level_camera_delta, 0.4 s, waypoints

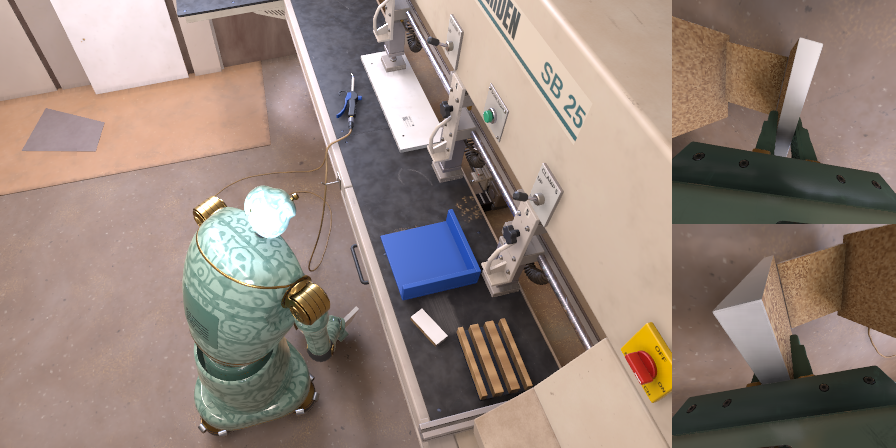R -85 2191 974, -1 94 33, -70 -24 67, 18. L -245 2189 1131, 17 97 -16, -70 23 67, 18. Base. Camera 2379, -3 82 58, 100 4 0

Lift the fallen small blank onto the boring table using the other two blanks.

R496518507505500504482 L506519497495500494482 B500500500
